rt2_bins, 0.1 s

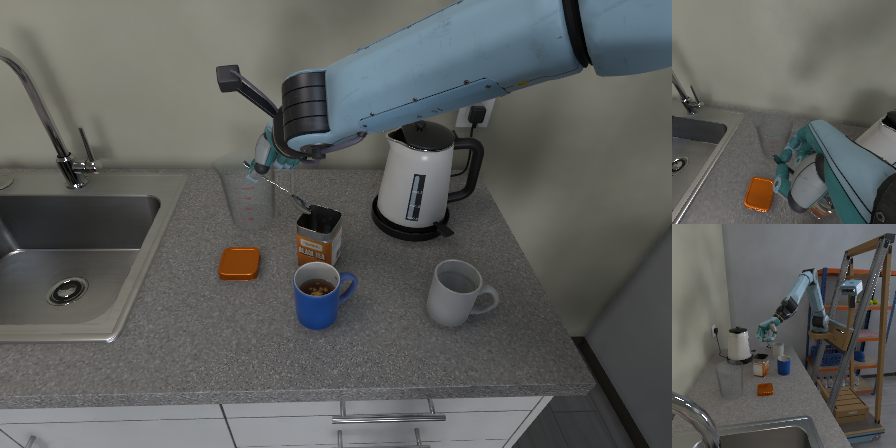R 723 499 233, 9 52 -85, 99 -16 1, 0, tips 18 35 106, 19 54 108, 6 45 64, -10 42 57, -22 41 52. Camera 177 396 594, 75 -5 -65, -4 -100 3

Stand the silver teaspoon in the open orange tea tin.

0 134 122 130 139 125 119 255 128 128 128 128 128 128 128 128 128 128 128 128 128 128 128
